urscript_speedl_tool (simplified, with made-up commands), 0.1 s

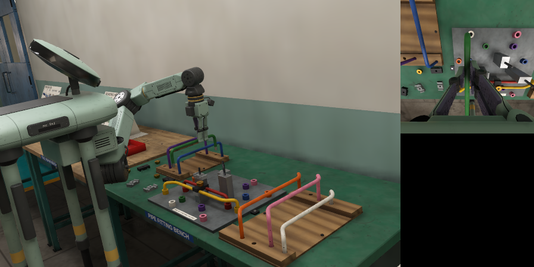R -57 456 1585, 0 100 1, 63 0 -78, 11. Base. Camera 652, -4 27 96, 99 13 0

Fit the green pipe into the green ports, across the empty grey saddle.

speedl(in_tool([-0.082, 0.173, 0.093, 0.00, 0.00, 0.00]), a=5)
rq_move(254)
set_base([0.000, 0.000, 0.00])
